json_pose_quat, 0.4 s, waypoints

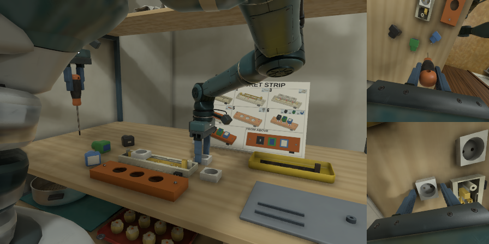R 556 -131 24, 0 0 -100, -98 21 0, 62. L 478 281 245, 0 -2 -100, -99 15 0, 33. Base. Camera -140 -244 281, 95 25 -20, 25 -97 1
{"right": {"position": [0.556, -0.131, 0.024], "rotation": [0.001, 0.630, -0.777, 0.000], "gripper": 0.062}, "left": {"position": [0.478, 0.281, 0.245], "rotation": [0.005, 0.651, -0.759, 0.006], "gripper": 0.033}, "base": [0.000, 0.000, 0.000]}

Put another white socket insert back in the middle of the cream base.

{"right": {"position": [0.556, -0.131, 0.020], "rotation": [0.001, 0.630, -0.777, -0.004], "gripper": 0.022}, "left": {"gripper": 0.000}}
